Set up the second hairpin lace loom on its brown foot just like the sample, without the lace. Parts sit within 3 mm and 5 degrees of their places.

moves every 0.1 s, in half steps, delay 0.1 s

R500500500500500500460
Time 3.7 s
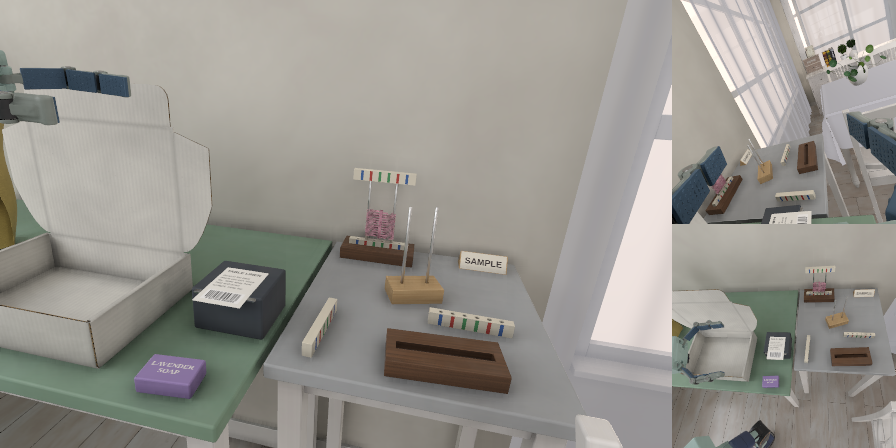C519 R435501361600507502501513401138e372427306

R506504502499500502460
R516510502500502503460
R535520505499502507460
R555532508500504513460
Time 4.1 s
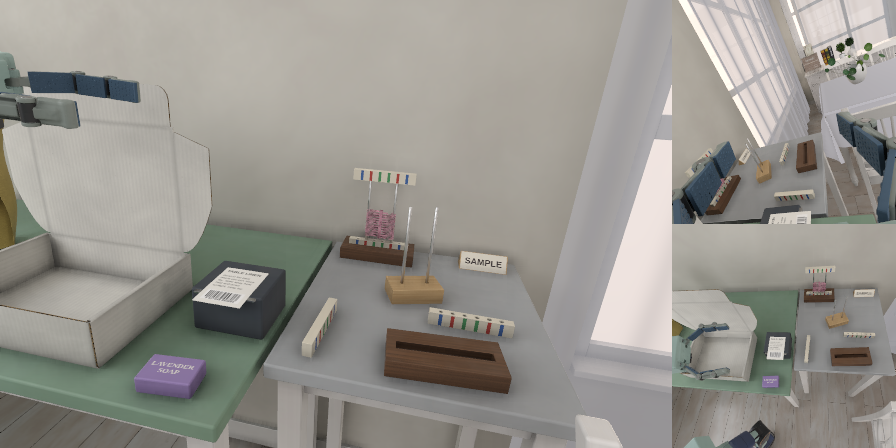C519 R438503361600508501500513401115e373427307

R577544510500506516460
R588552511499506517460
R591554514499504520460
R596554515500504523464
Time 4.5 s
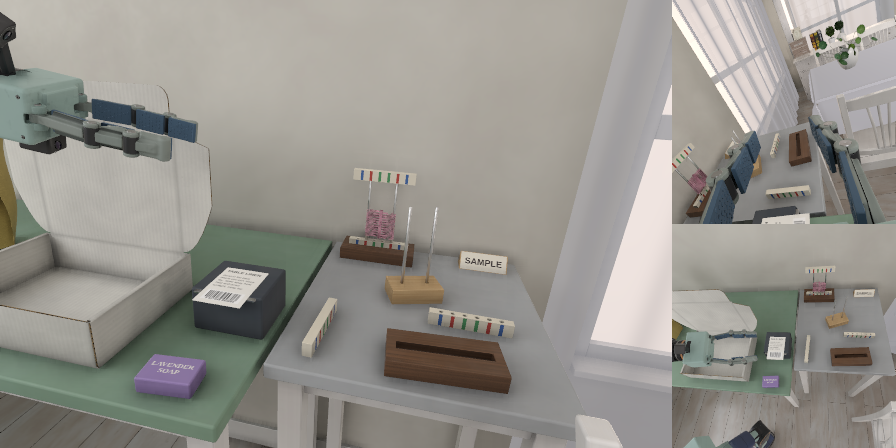C519 R455513364598520497494513401057e378428313

R597556513500506523500
R594556513498506522500
R593554515499504520500e546516539
R594554513501504521500e550518537
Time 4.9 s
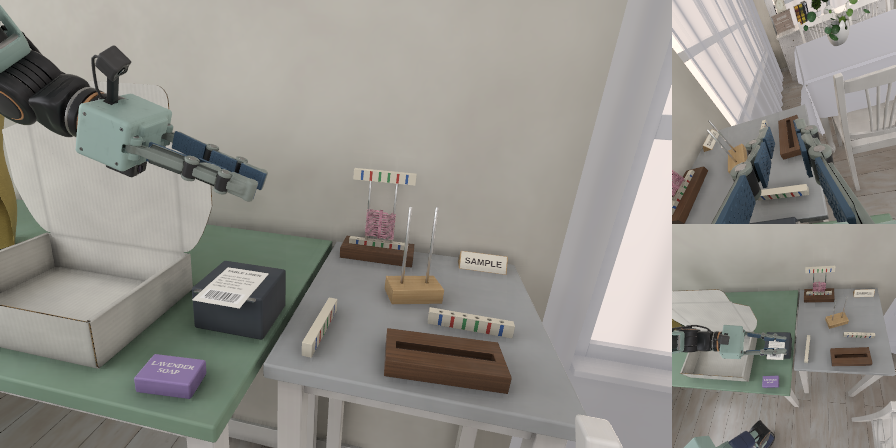C519 R476525367593535491487510401028e389431322

R594554513501506521500
R594554513501506521500
R593554515501504521500
R594556516499504520500
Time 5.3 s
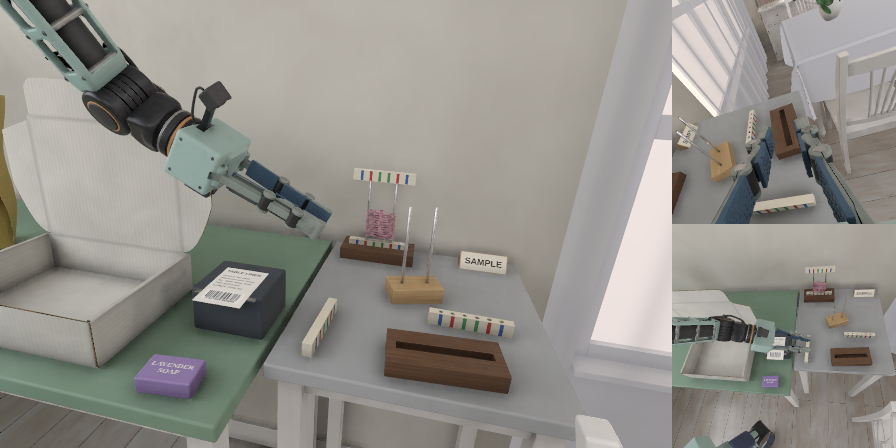C519 R497537370586548487481508402028e401436331

R592554522499504517500
R593554528499502514500
R588552534500500510500
R586550540
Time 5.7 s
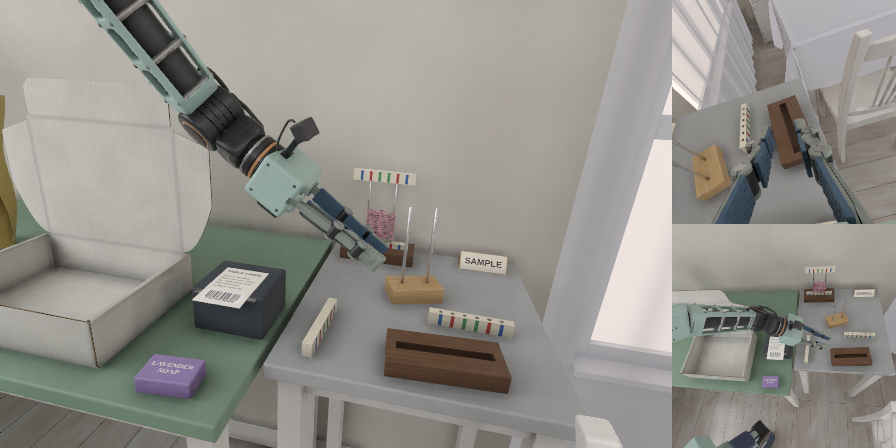C519 R517549375580558482476503403028e419445339

R585550544500498500500
R588552547498498499500
R585552550
R588550550498498499500
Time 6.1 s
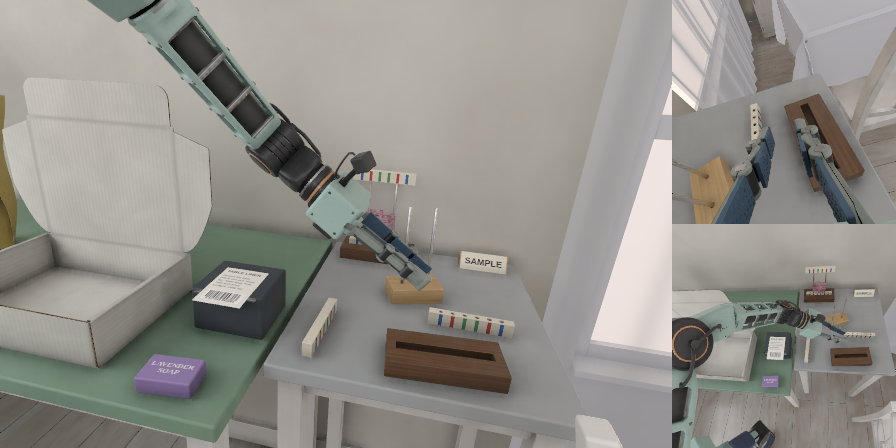C519 R536561385579558481476502403028e435461346

R581548546
R572544542498498499500
R554532532
R534520522
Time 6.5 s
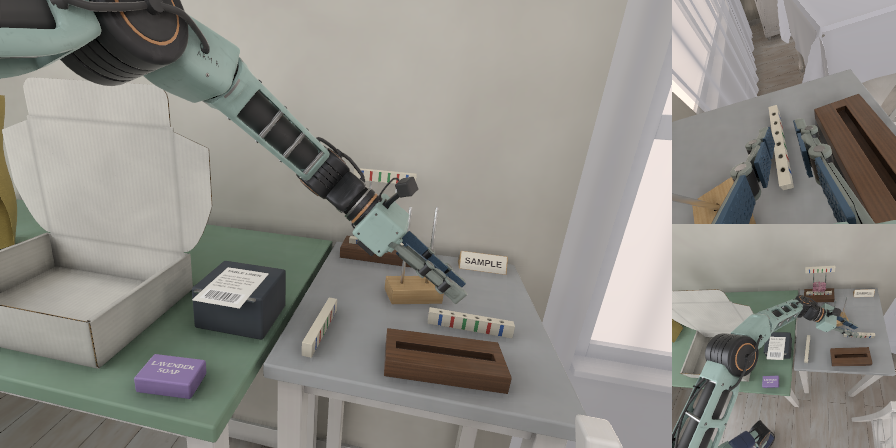C519 R553571394579558479475499403028e451485347

R518508512
hold
R500500503500498500500
hold
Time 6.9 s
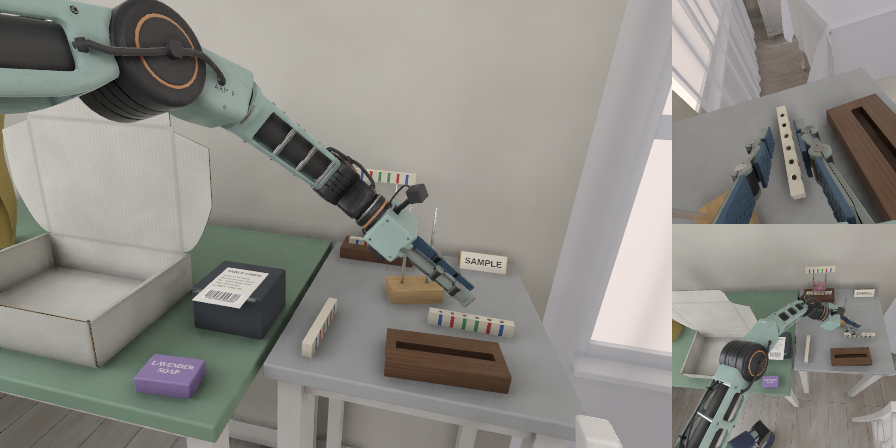C519 R556572396579558480476500403029e455493345

hold
R500502500
R502506501
R503514500
R506526499
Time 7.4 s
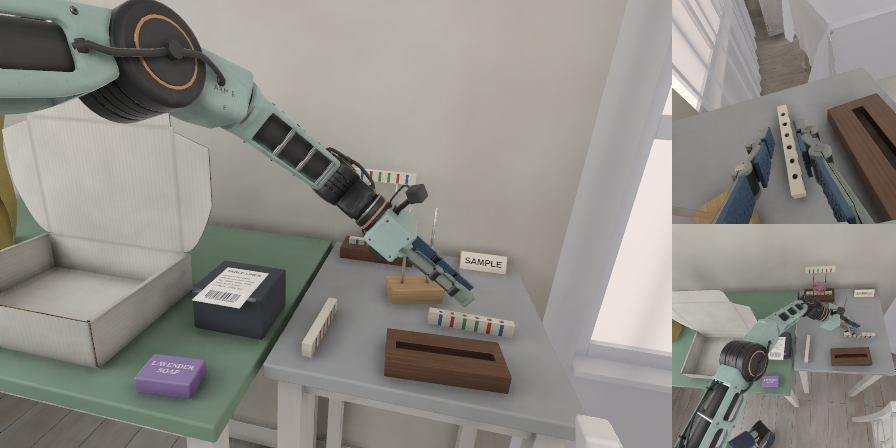C519 R556573396579558481477500403028e455494345

R508536499
R508536499
R508530499
R506520499
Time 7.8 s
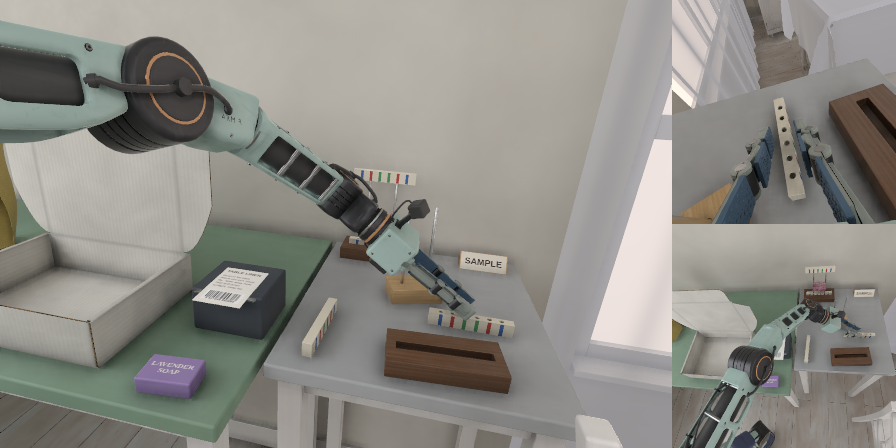C519 R558580396579558480476500403028e457502344

R504512498
R503504500
hold
hold
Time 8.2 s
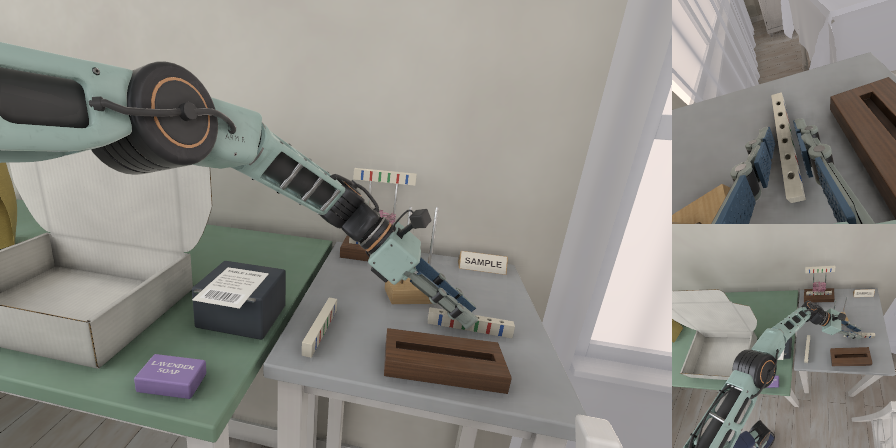C519 R559583396579558481476500403028e458506343

R499502502500500500480
hold
hold
hold
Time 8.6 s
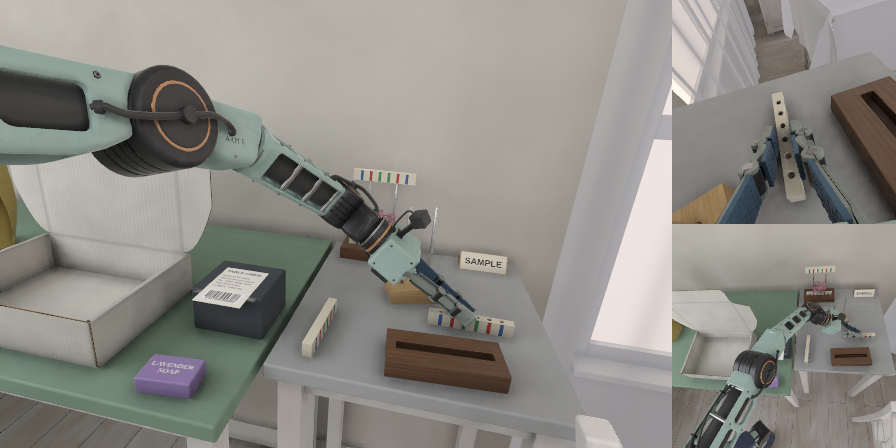C519 R559583396579558481476500403016e458506343

hold
hold
hold
hold
R501492498
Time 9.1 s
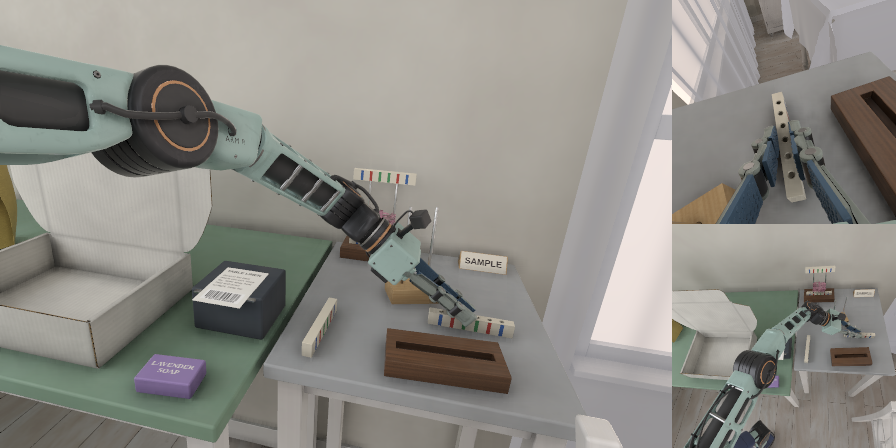C519 R559583396579558481476500403015e458506343

R501482498
R497468498
R493458492
R483456476502498501500
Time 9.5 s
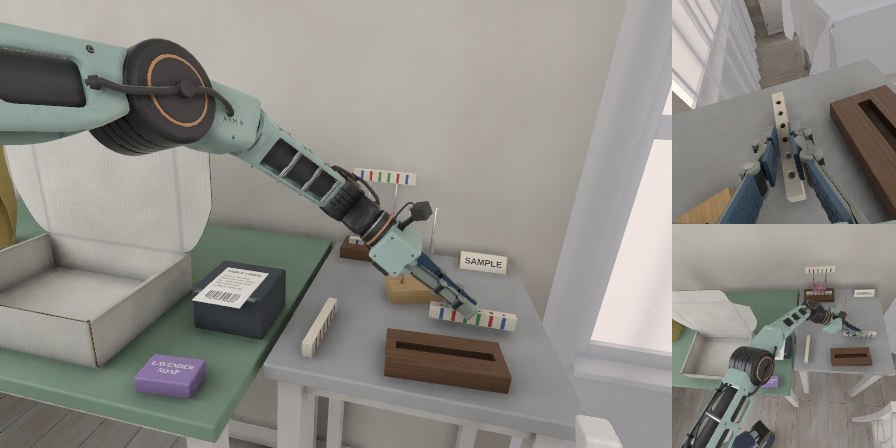C519 R558578395579558481477500403015e457501344

R470462461502496501500
R455470441500494500500
R446484426500494500500
R445494421499494502500
